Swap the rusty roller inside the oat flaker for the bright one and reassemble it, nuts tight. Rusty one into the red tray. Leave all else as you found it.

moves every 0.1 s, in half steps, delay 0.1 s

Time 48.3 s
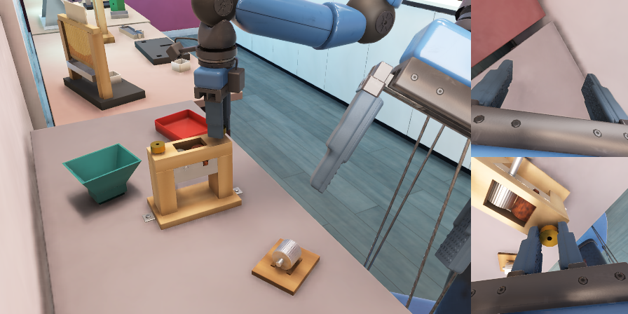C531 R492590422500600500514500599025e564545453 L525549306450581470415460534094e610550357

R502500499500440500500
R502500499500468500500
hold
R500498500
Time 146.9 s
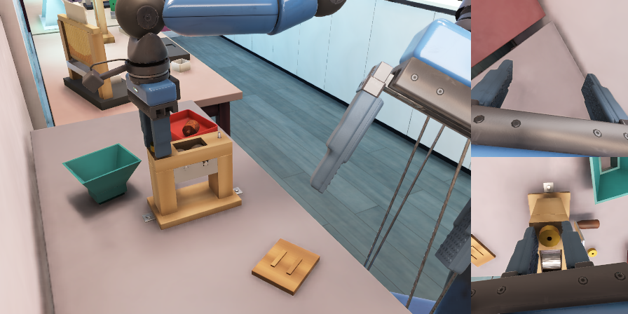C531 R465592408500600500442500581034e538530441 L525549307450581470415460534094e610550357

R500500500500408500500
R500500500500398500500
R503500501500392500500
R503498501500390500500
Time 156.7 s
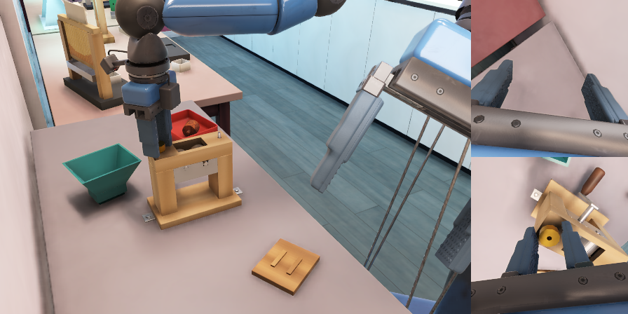C531 R465592409500600500518500598034e538530441 L525549307450581470415460534094e610550357

R500498500500458500500
R500498500500482500500
hold
hold
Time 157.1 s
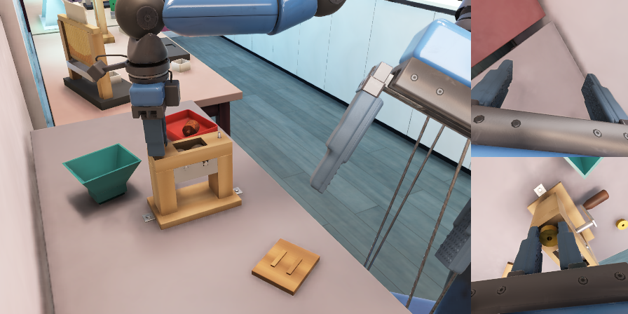C531 R465592408500600500498500600025e538530441 L525549307450581470415460534094e610550357

R500498500498500501490
hold
R500498500500504500500
R500498500500520500500
R500498500500540500500
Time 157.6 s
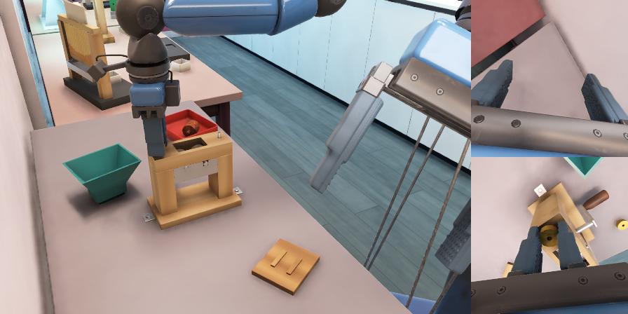C531 R465592408500600500501500600025e538530441 L525549307450581470415460534094e610550357

R500498500500570500500
R500498500500596500500
R500498500500608500500
R500498500500610500500
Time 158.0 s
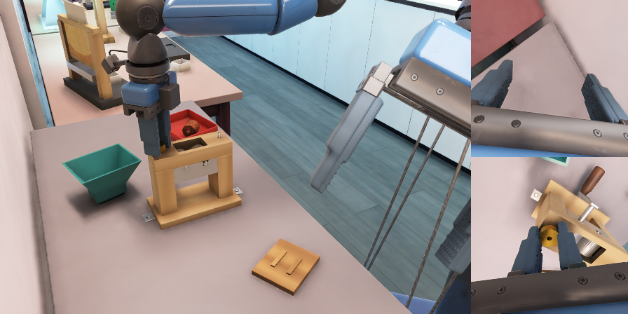C531 R465592408500600500557500582025e538530441 L525549307450581470415460534094e610550357

R500498500500610500500
R500498500500610500500
R500498500500610500500
R500498500500610500500
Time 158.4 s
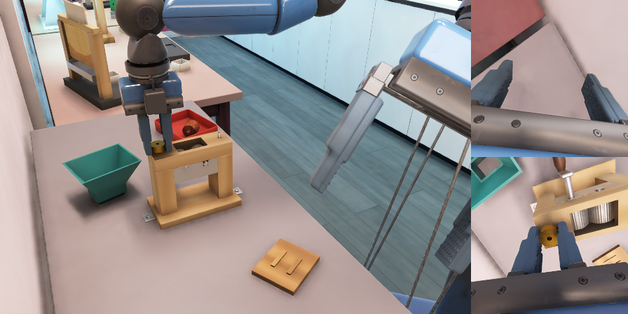C531 R465592408500600500599500513025e538530441 L525549307450581470415460534094e610550357

R501498502500610500500
R501498502500610500500
R500498500500610500500
R500498500500610500500
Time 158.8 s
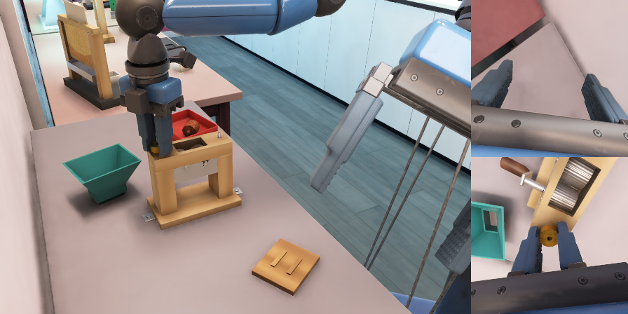C531 R465592408500600500576500435025e538530441 L525549306450581470415460534094e610550357

R500498500500610500500
R500498500500608500500
R500498500500610500500
R501498502500610500500
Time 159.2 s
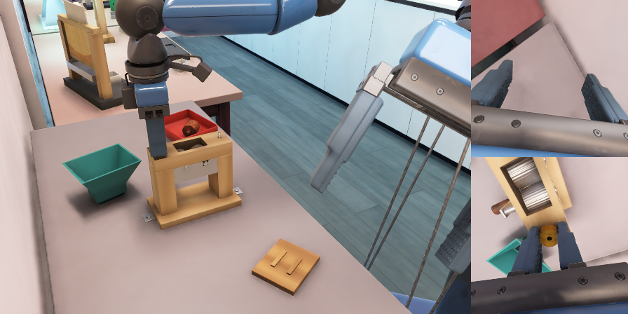C531 R465592408500600500503500400025e538530441 L525549307450581470415460534094e610550357

R501498502500610500500
R501498502500610500500
R500498500500610500500
R500498500500610500500
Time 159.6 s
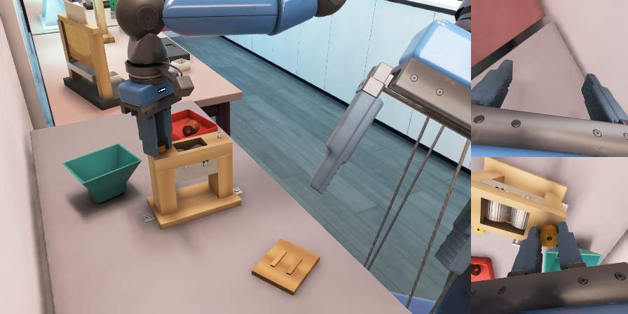C531 R465592408500600500421500439025e538530442 L525549306450581470415460534094e610550357

R500498500500610500500
R500498500500610500500
R500498500500610500500
R500498500500604500500
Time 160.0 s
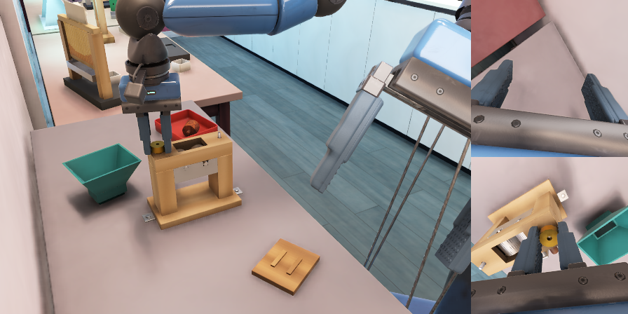C531 R465592408500600500400500507025e538530442 L525549307450581470415460534094e610550357

R500498500500576500500
R500498500500544500500
R500498500500520500500
hold
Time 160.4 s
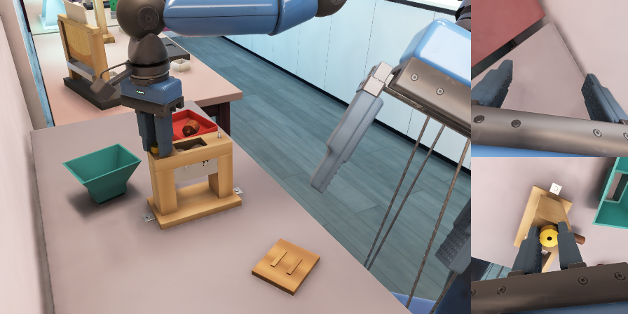C531 R465592408500600500416500554025e538530441 L525549307450581470415460534094e610550357

hold
R500498500500500500510
R500498500500500500509
hold
hold
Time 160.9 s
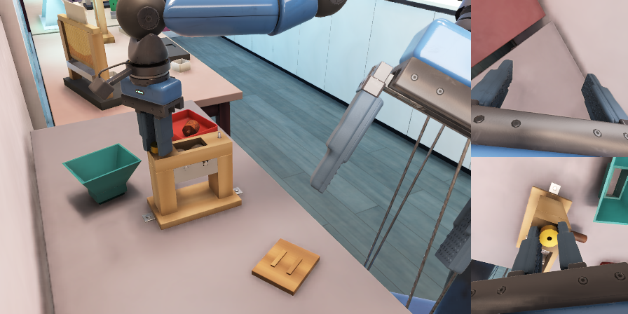C531 R465592408500600500416500555035e538530441 L525549307450581470415460534094e610550357

R503500501500496500500
R503500501500474500500
R501500502500448500500
R500500500502420499500
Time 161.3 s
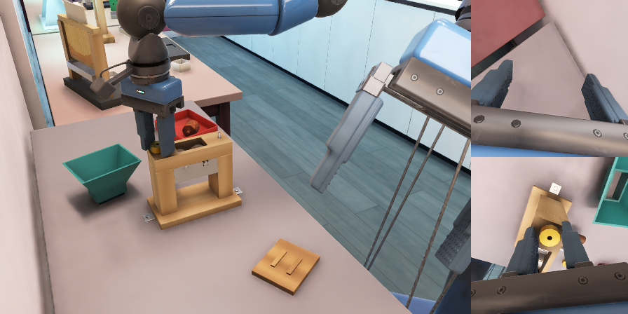C531 R465592408500600500409500542034e538530442 L525549307450581470415460534094e610550357

R500500500502400499500
R500498500500392500500
R500500500500396500481
R500500500500420500500
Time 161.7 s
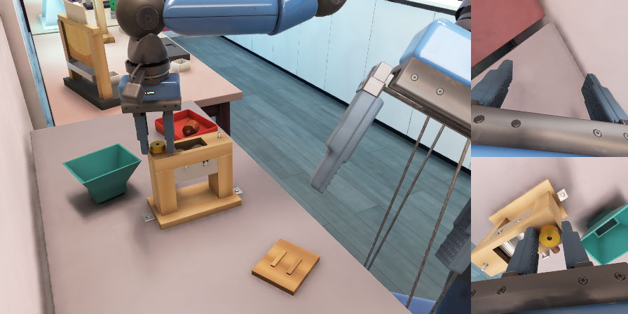C531 R465592408500600500405500470034e538530441 L525549306450581470415460534094e610550357

R500498500500448500500
R501498502500474500500
hold
hold
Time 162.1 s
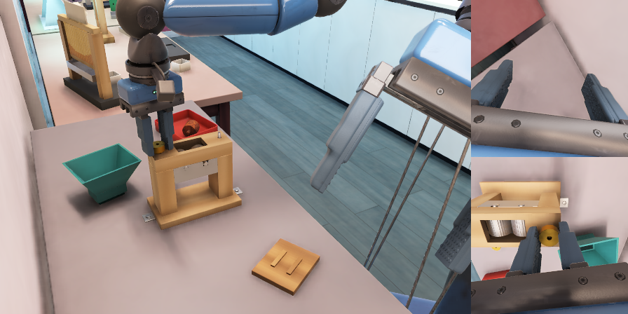C531 R465592408500600500420500440025e538530441 L525549306450581470415460534094e610550357

R502500499500500500490
R502500499500500500490
R500500500500504500500
R501500502500526500500
R501500502500552500500
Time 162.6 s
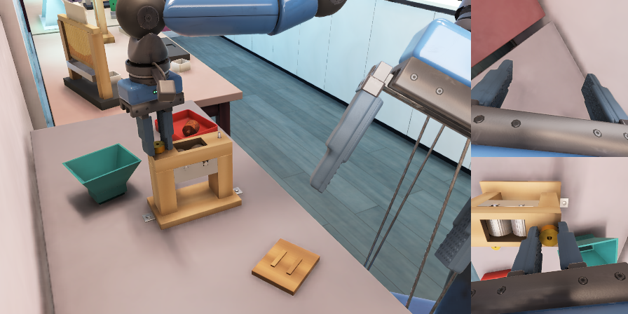C531 R465592408500600500418500443025e538530441 L525549307450581470415460534094e610550357

R500500500500580500500
R502500499500600500500
R502500499500608500500
R500500500500606500500
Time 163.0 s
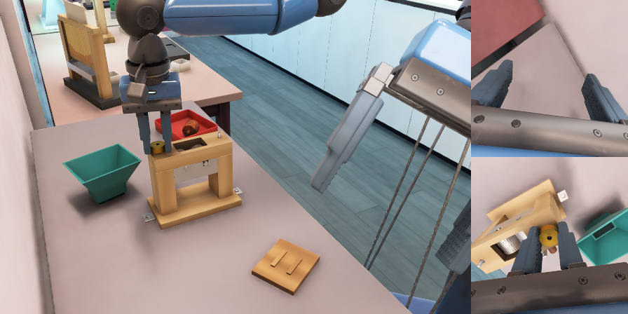C531 R465592408500600500400500503025e538530441 L525549307450581470415460534094e610550357

R501500502500582500500
R501500502498552501500
R502500499498528501500
R500500500500512500500
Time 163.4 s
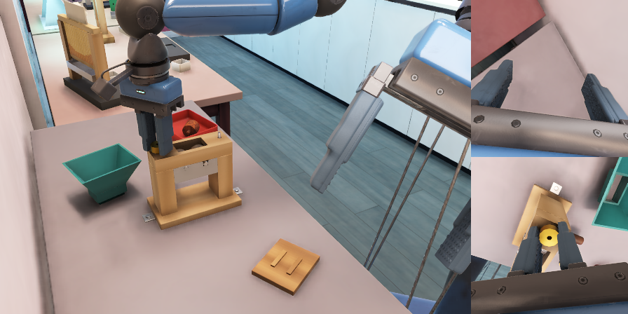C531 R465592409500600500415500553025e538530442 L525549306450581470415460534094e610550357

hold
hold
R500500500500530500500
R500500500500554500500
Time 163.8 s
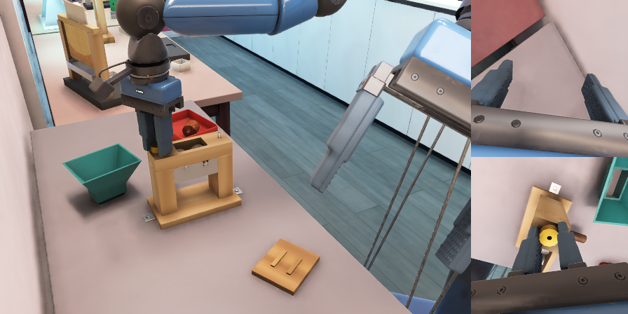C531 R465592408500600500417500556025e538530441 L525549307450581470415460534094e610550357

R500500500500556500500
R500500500500546500517
R500500500500526500500
hold
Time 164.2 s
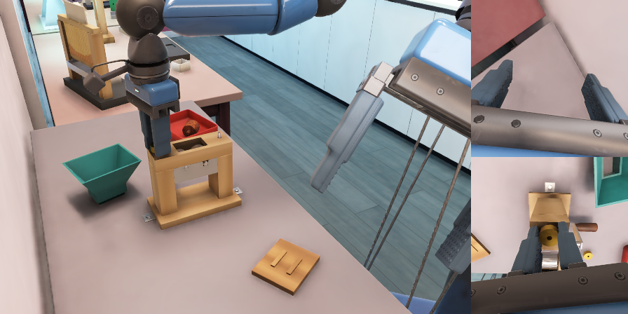C531 R465592408500600500442500582025e538530441 L525549307450581470415460534094e610550357

R500500500500502500500
hold
hold
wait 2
R500498500500466500500
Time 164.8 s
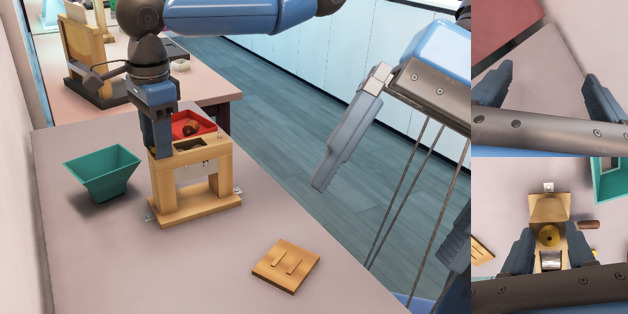C531 R465592408500600500444500583043e538530441 L525549307450581470415460534094e610550357

R500498500500428500500
R500500500500406500500
R503500501500396500500
R503500501500392500500
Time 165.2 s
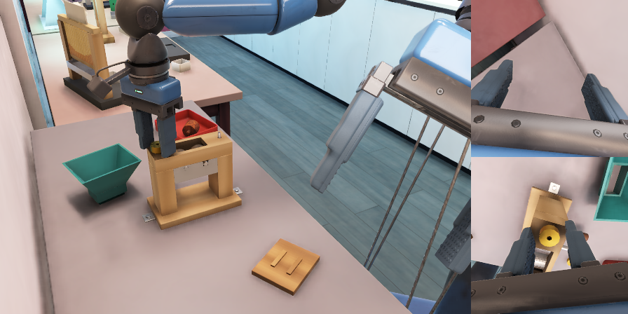C531 R465592408500600500405500531043e538530441 L525549307450581470415460534094e610550357

R500500500500390500500
R500498500500390500500
R500498500500390500500
R500500500500390500500
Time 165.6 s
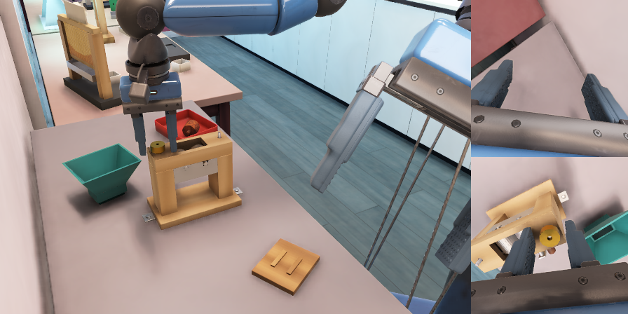C531 R465592408500600500409500460043e538530441 L525549307450581470415460534094e610550357

R500500500500390500500
R500500500500390500500
R500500500500390500500
R501498502500390500500
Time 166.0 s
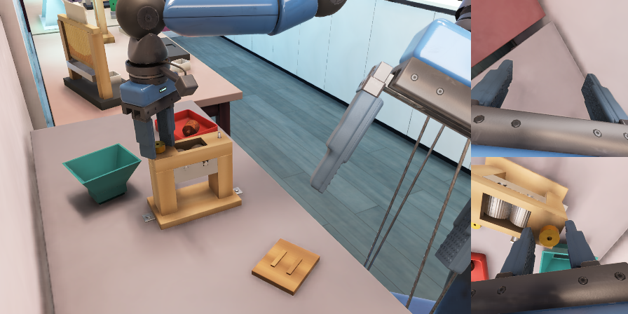C531 R465592408500600500469500405043e538530441 L525549307450581470415460534094e610550357

R501498502500390500500
R500500500500390500500
R500500500500394500500
R500500500500414500500
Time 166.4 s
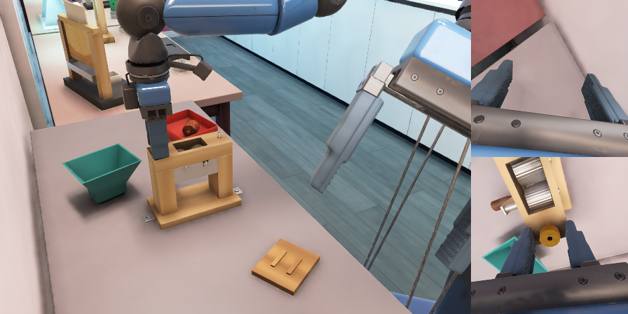C531 R465592409500600500550500413043e538530442 L525549307450581470415460534094e610550357

R500500500500438500500
R500498500500466500500
hold
hold
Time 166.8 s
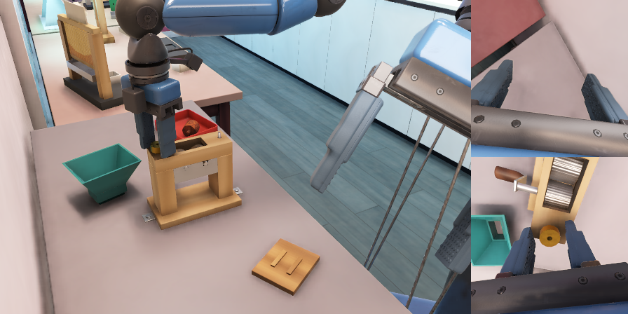C531 R465592409500600500579500439043e538530442 L525549307450581470415460534094e610550357

hold
R502492499501494502500
R502482499501488502500
R502468503500478500500
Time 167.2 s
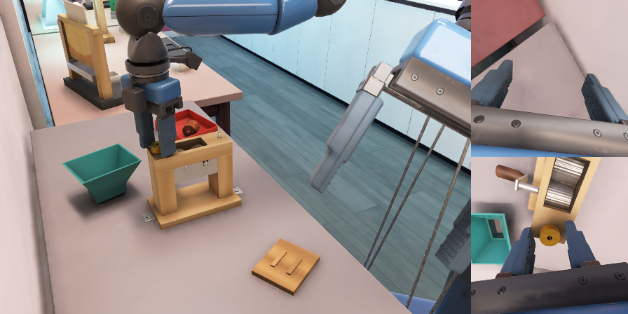C531 R465591408499600500581500441043e538530441 L525549307450581470415460534094e610550357

R504458510500470500500
R512462523500466500500
R521476541502464499500
R528490558502464499500
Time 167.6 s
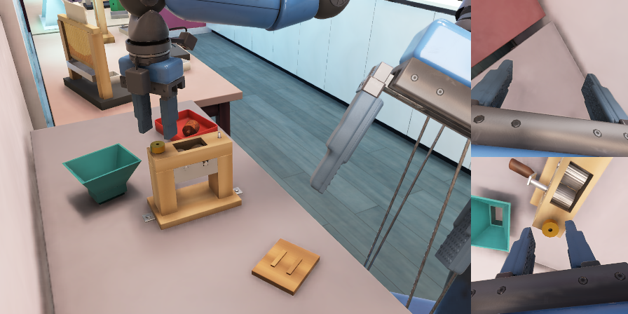C531 R468582413499600500594501465043e541533444 L525549306450581470415460534094e610550357

R531502568499464498500
R532514569499464498500
R531524568500464500500
R528534563500464500500
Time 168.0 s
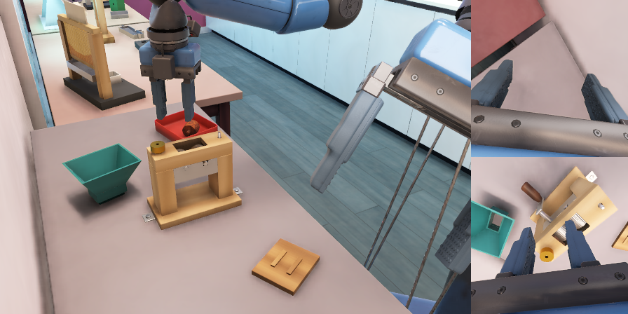C531 R474584426500600499599500488043e550540452 L525549307450581470415460534094e610550357

R527542557502464499500
R526552552503464501500
R523560552501464502500
R522564550500464500500
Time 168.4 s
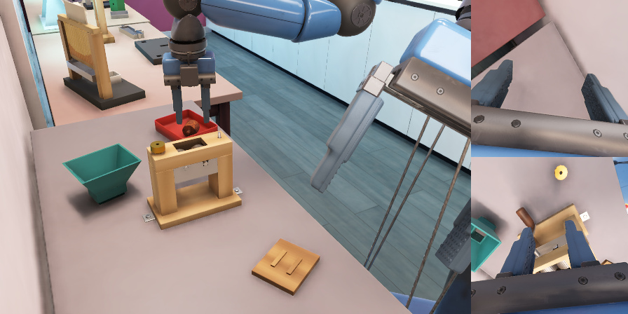C531 R480595439500600500599500516043e558544458 L525549306450581470415460534094e610550357

R523564547500464500500
R521564544500464500500
R518560539500464500500
R512550523500468500500
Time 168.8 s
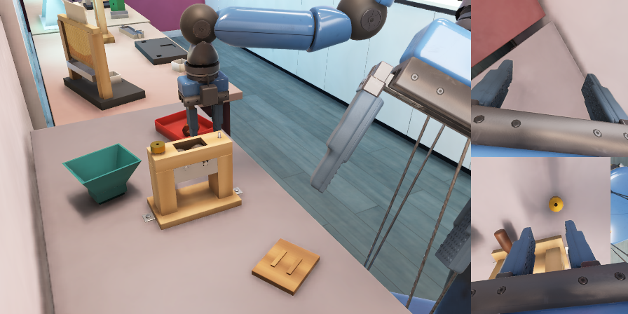C531 R484609449500600500590500543043e564546461 L525549307450581470415460534094e610550357

R505538508501476502500
R501522502501486502500
hold
hold
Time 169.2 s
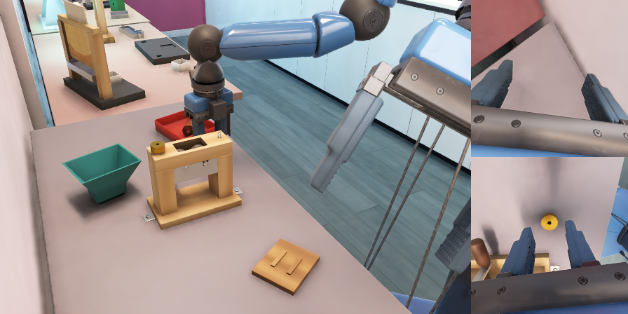C531 R485616451500600500583500556043e564546462 L525549307450581470415460534094e610550357

hold
R500516500
R500534500
R501540502
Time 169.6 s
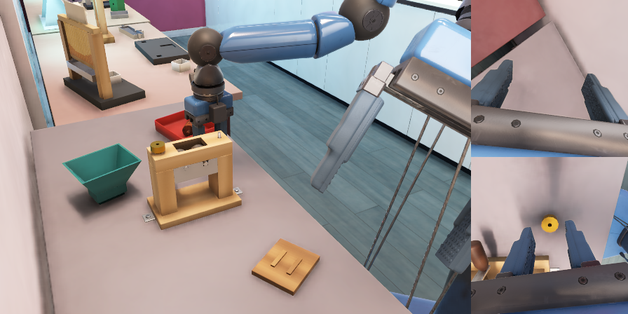C531 R485620451500600500583500556043e563546462 L525549307450581470415460534094e610550357

R500536500500500500487
R500526500
R500516500
R502508499
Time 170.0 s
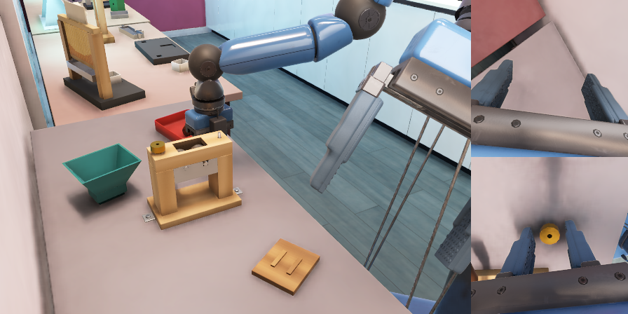C531 R485626451500600500583500556036e562545461 L525549307450581470415460534094e610550357

hold
hold
R501500502500500500471
hold
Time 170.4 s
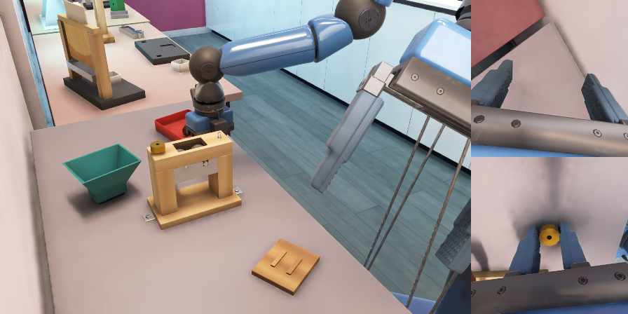C531 R485626451500600500583500556026e562545461 L525549307450581470415460534094e610550357

R500500500
hold
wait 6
R500490500500494500500
R500476500500486500500
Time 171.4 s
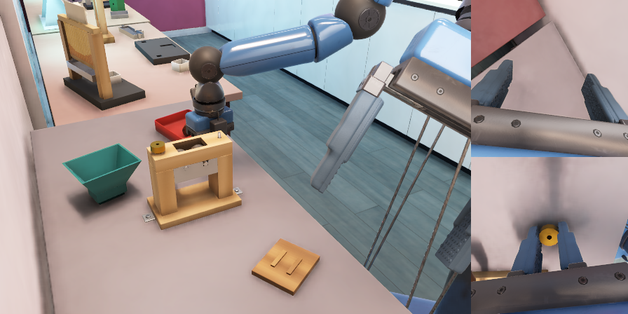C531 R485625451500600500582500558025e562545461 L525549307450581470415460534094e610550357

R501456497500476500500
R500440493500468500500
R504430483500464500500
R507426474502464499500
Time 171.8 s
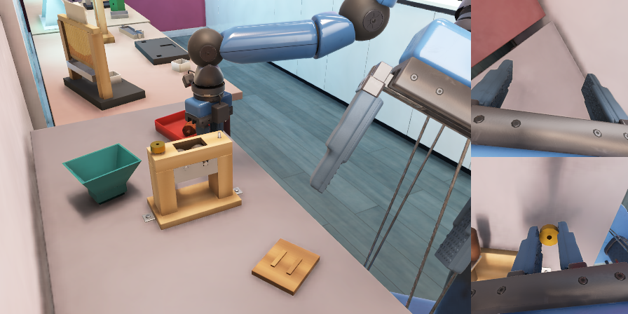C531 R486613449499600500567501574025e565546461 L525549307450581470415460534094e610550357

R508424469501464497500
R506424465499464498500
R506422465500464500500
R509424461500464500500
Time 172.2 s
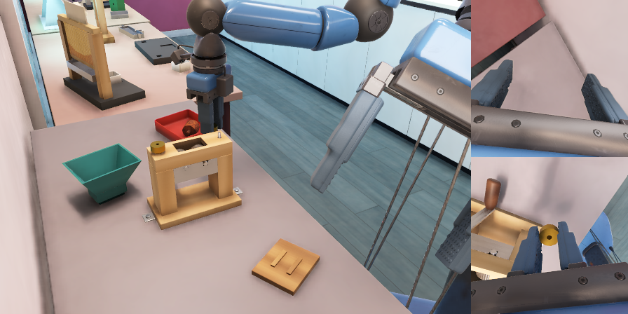C531 R487596442500600500544500590025e565546459 L525549306450581470415460534094e610550357

R510432456499464498500
R513442449499464498500
R515458438500464500500
R515474434500464500500
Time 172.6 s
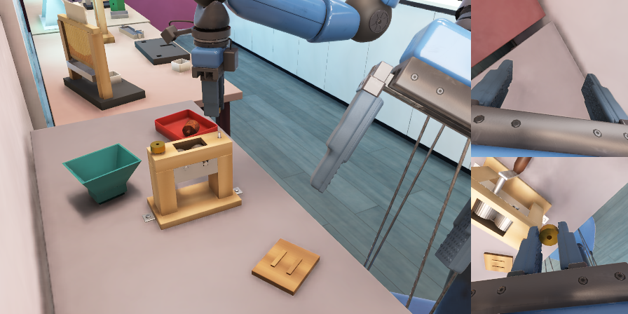C531 R490584431500600500517500598025e563545456 L525549307450581470415460534094e610550357

R512490445500464500500
R509506461499464498500
R504518481499466498500
R501526494500468500500
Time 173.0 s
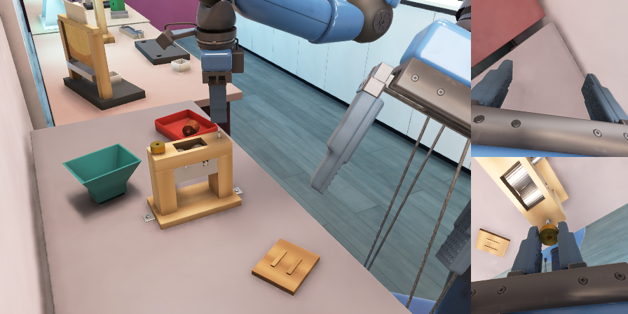C531 R492584421501600500490500599025e562545453 L525549306450581470415460534094e610550357

R500522500498474501500
R501514502498482501500
R501506502
hold
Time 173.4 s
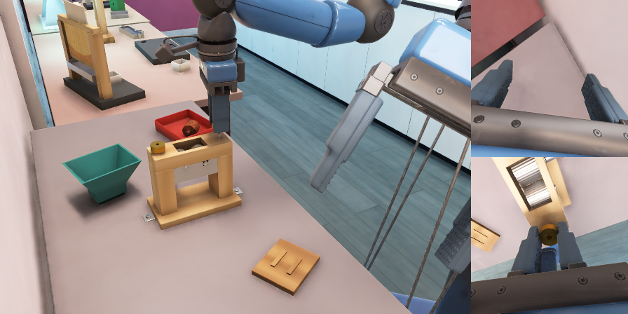C531 R492588422500600500476500597025e563545453 L525549307450581470415460534094e610550357

hold
R500504500
R500510500
R500512500
R501512502
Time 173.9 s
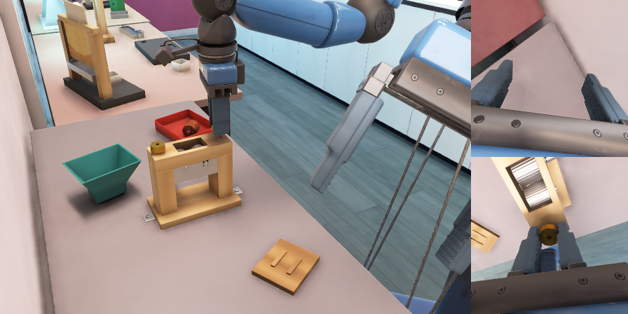C531 R492589421500600500476500597025e564545453 L525549307450581470415460534094e610550357

R500512500
R500508500
hold
hold
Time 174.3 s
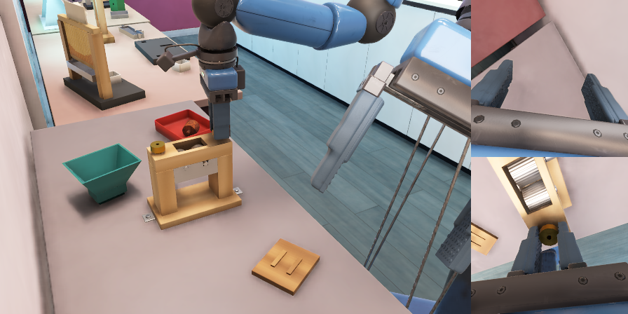C531 R492591422500600500476500597025e564545454 L525549307450581470415460534094e610550357

R500502500500532500500
R500502500500568500500
R500502500500592500500
R500502500500604500500
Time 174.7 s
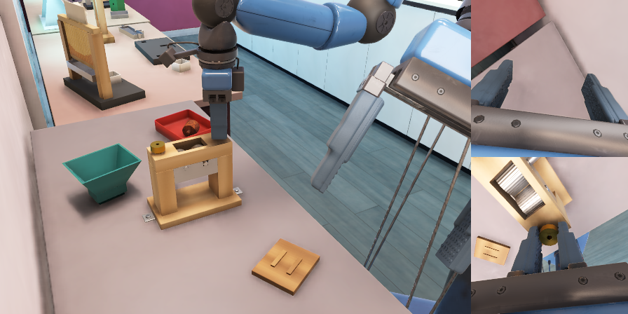C531 R492591421500600500519500598025e564545454 L525549307450581470415460534094e610550357

R500502500500610500500
R500502500500612500500
R500502500500612500500
R500502500500610500500
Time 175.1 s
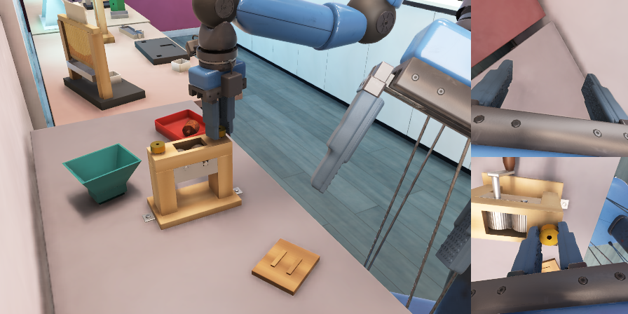C531 R492591421500600500585500552025e564545453 L525549307450581470415460534094e610550357

R500502500500610500500
R500502500499612498500
R501502502499612498500
R501502502500612500500
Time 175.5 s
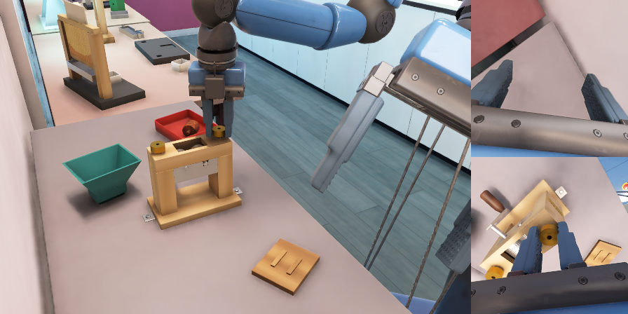C531 R492591421500600500596500472025e564545453 L525549307450581470415460534094e610550357

R501502502500612500500
R501502502500610500500
R501502502500610500500
R501502502500612500500
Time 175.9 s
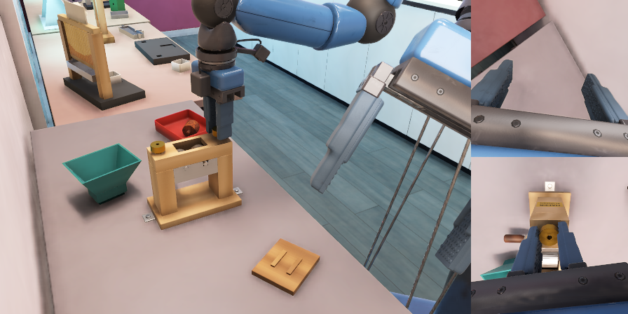C531 R492591421500600500544500410025e564545453 L525549306450581470415460534094e610550357

R500502500500612500500
R502502499500610500500
R502502499498610501500
R502502499498612501500
